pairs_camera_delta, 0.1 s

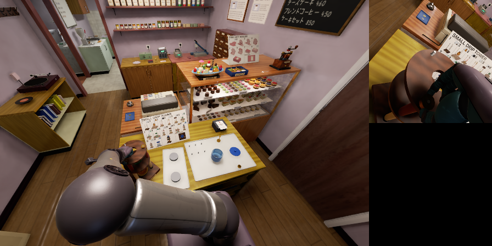R -341 217 718, -1 72 69, -18 -68 71, 12, tips 15 28 124, 15 66 125, 6 44 67, -10 41 59, -21 41 54. Base. Camera 978, 0 -72 -70

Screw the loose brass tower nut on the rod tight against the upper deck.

position x=+1 y=-1 z=+0 rotation rx=-0.1 ry=+13.3 rz=+12.8 grip=-12 thumb thumb_x=+1 thumb_y=+5 thumb_z=-1 index index_x=+1 index_y=-4 index_z=-1 middle middle_x=+0 middle_y=+0 middle_z=+0 ring ring_x=+0 ring_y=+0 ring_z=+0 little little_x=+0 little_y=+0 little_z=+0 | base forward=+0 left=+0 turn_left=+0.0
